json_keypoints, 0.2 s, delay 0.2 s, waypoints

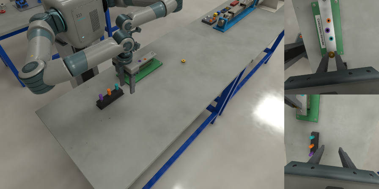R 582 -179 168, 0 0 -100, 99 -11 0, 62. L 418 3 114, 0 0 -100, 99 -11 0, 25. Base. Camera 1040 -630 843, -41 51 -75, 78 63 0
{"right": {"points": [581.7, -178.6, 288.0, 541.2, -174.2, 168.0, 622.5, -183.4, 168.1]}, "left": {"points": [418.1, 3.2, 233.5, 440.7, 0.5, 113.5, 395.8, 5.4, 113.5]}, "base": [0.0, 0.0, 0.000]}

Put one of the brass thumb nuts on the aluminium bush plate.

{"right": {"points": [582.2, -179.0, 288.0, 541.2, -174.5, 168.1, 622.6, -183.0, 167.9]}, "left": {"points": [418.3, -5.1, 228.6, 435.5, -6.7, 108.6, 400.9, -3.0, 108.7]}, "base": [-0.2, 0.0, 0.000]}
